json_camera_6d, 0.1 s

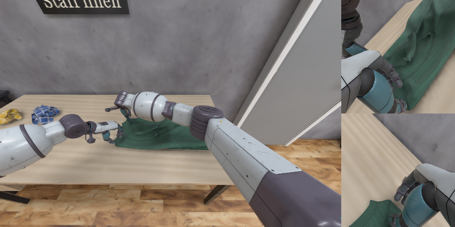R -316 25 847, 1 74 68, -37 -63 68, 30, tips 21 33 153, 30 83 154, 6 84 155. L -339 154 708, 1 72 69, -52 59 -62, 30, tips 21 -33 154, 30 -83 155, 6 -83 155. Base. Head 0 43. Camera 1451, 0 -73 -68
{"right": {"position": [-0.316, 0.025, 0.847], "rotation": [-0.928, 0.258, -0.270, -0.373, -0.627, 0.684], "gripper": 0.030, "thumb": [0.021, 0.033, 0.153], "index": [0.030, 0.083, 0.154], "middle": [0.006, 0.084, 0.155]}, "left": {"position": [-0.339, 0.154, 0.708], "rotation": [0.853, 0.355, -0.383, -0.522, 0.590, -0.616], "gripper": 0.030, "thumb": [0.021, -0.033, 0.154], "index": [0.030, -0.083, 0.155], "middle": [0.006, -0.083, 0.155]}, "base": [0.000, 0.000, 0.000], "head": [0.000, 0.750]}

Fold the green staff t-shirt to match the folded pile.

{"right": {"position": [-0.318, 0.027, 0.845], "rotation": [-0.896, 0.307, -0.322, -0.445, -0.605, 0.660], "gripper": 0.030, "thumb": [0.021, 0.033, 0.153], "index": [0.030, 0.083, 0.154], "middle": [0.006, 0.083, 0.155]}, "left": {"position": [-0.341, 0.151, 0.711], "rotation": [0.819, 0.390, -0.420, -0.573, 0.568, -0.591], "gripper": 0.030, "thumb": [0.021, -0.032, 0.154], "index": [0.030, -0.083, 0.155], "middle": [0.006, -0.083, 0.155]}, "base": [0.000, 0.000, 0.000], "head": [0.000, 0.749]}
